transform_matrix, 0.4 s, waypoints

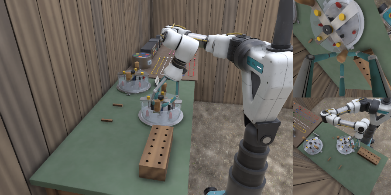R 420 -157 146, 40 -11 -91, -18 96 -19, 45, tips 0 -29 200, 25 14 199, -25 14 199. Base. Camera 489 738 625, -2 -89 -45, -100 3 -2
matrix: -0.897 -0.179 0.404 0.420 -0.241 0.965 -0.108 -0.157 -0.370 -0.194 -0.909 0.146; gripper: 0.045; thumb: 0.000 -0.029 0.200; index: 0.025 0.014 0.199; middle: -0.025 0.014 0.199
base: 0.000 0.000 0.000

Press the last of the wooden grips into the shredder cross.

matrix: -0.966 -0.211 0.153 0.421 -0.219 0.975 -0.040 -0.159 -0.141 -0.072 -0.987 0.151; gripper: 0.044
